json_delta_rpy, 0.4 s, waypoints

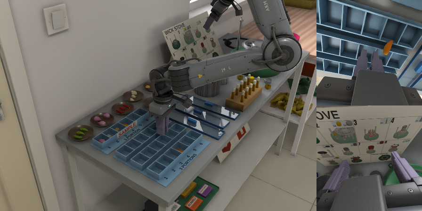R 349 -277 255, 48 -7 -87, 8 -99 12, 94. L 182 341 62, 0 1 -100, 7 -100 -1, 12. Base. Camera -356 1075 739, 51 -67 -53, -80 -60 0

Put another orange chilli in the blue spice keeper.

{"right": {"position": {"x": 0.2, "y": 0.1, "z": 0.2}}, "left": {"position": {"x": 17.5, "y": -27.1, "z": 17.1}, "rotation": {"roll": -0.5, "pitch": -0.1, "yaw": -4.1}, "grip": 0.22}, "base": {"forward": -0.1, "left": -0.1, "turn_left": 0.0}}
